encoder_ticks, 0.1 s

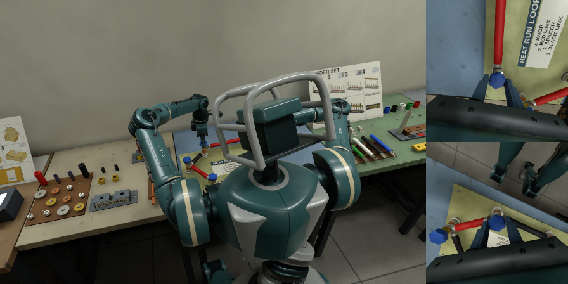R joints 100 36 -87 131 -78 92 -120, 298 -94 94, 0 0 -100, -60 80 0, 34. L joints 117 17 -122 78 121 -75 131, 526 89 96, 0 0 -100, -99 15 0, 34. Torso joints 270. Base. Camera -394 220 822, 77 -15 -62, -23 -97 -6
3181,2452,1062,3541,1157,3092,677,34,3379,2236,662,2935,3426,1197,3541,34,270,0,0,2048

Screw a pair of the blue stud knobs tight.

3207,2456,1037,3539,1168,3072,986,22,3353,2249,706,2932,3390,1169,3223,22,270,0,0,2048
